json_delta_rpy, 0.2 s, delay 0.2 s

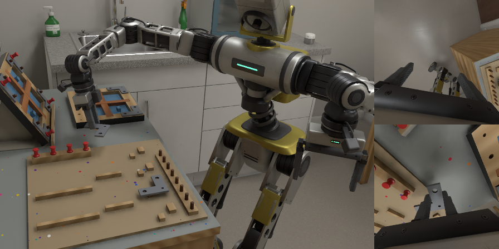R 404 -390 83, -12 17 -98, -80 -60 -1, 29. L 330 369 204, 0 0 -100, 42 -91 0, 110. Base. Camera 1069 597 671, -68 -58 -45, -67 74 6

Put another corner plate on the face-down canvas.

{"right": {"position": {"x": -21.3, "y": -18.5, "z": 0.2}, "rotation": {"roll": -0.4, "pitch": -0.2, "yaw": 7.9}, "grip": 0.00}}
